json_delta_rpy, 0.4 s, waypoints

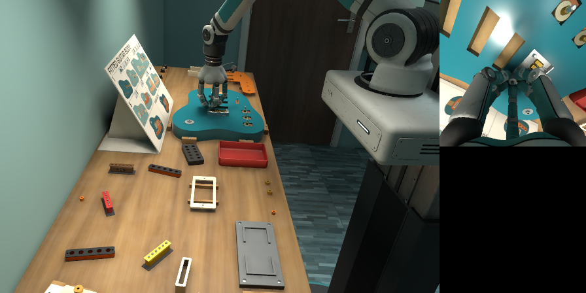R 404 -514 70, 0 0 -100, 35 94 0, 18, tips 0 -17 147, 17 -5 147, 10 14 146, -10 13 146, -16 -6 147. Base. Camera 527 747 600, -12 -87 -49, -99 9 7

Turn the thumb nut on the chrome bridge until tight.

{"arm": {"position": {"x": 0.3, "y": -0.2, "z": -2.6}, "rotation": {"roll": -0.3, "pitch": -0.2, "yaw": 40.8}, "index": {"index_x": -0.1, "index_y": 0.1, "index_z": 0.0}, "middle": {"middle_x": 0.9, "middle_y": -0.3, "middle_z": 0.7}, "ring": {"ring_x": -0.8, "ring_y": 0.8, "ring_z": 0.1}, "little": {"little_x": 0.1, "little_y": 0.0, "little_z": 0.0}}, "base": {"forward": 0.0, "left": 0.5, "turn_left": 0.0}}
